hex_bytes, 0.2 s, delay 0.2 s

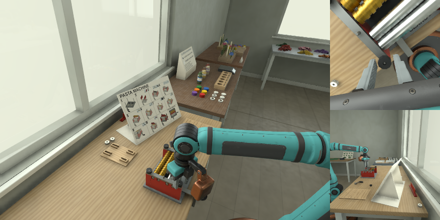R 95 628 483, 0 100 1, 79 -1 61, 34. Base. Camera 740, 3 53 85, 100 -6 0

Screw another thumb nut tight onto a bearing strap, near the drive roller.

7FE7FC8008007FE813F6C800800800
